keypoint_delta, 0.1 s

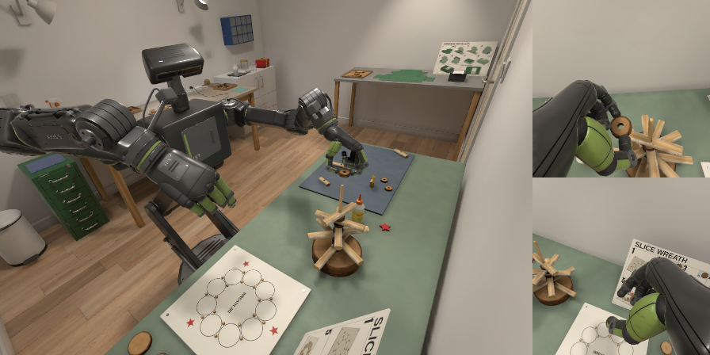R -115 294 385, 26 90 34, 80 -1 -60, 18, tips 15 23 124, 15 70 125, 6 43 75, -10 40 66, -21 39 60. L 178 391 573, -14 89 -43, -95 0 31, 15, tips 18 -25 106, 17 -67 108, 6 -44 71, -10 -41 62, -21 -39 57. Base. Camera 671, -5 55 84, 100 9 0

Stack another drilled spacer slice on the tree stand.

R500500500504500498497500503t500500500i500500500l500500500 L495488484505500497496500500t500499500i500502499m500500500r500500500l500500500 B500500500
